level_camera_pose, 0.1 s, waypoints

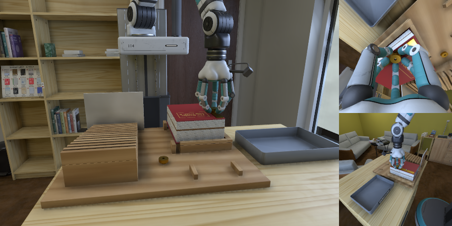R 143 170 692, 0 100 0, -100 0 -7, 32, tips 0 -24 147, 23 -8 147, 14 19 146, -14 20 146, -23 -7 147. Base. Camera 303, 0 26 96, 100 1 0
R536543423500600500400500493032t500500500i500500500m500500500r500500500l500500500 B500500500

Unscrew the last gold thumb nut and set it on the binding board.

R536543423500600500402500518033t500500499i500501499m500501500l499499499
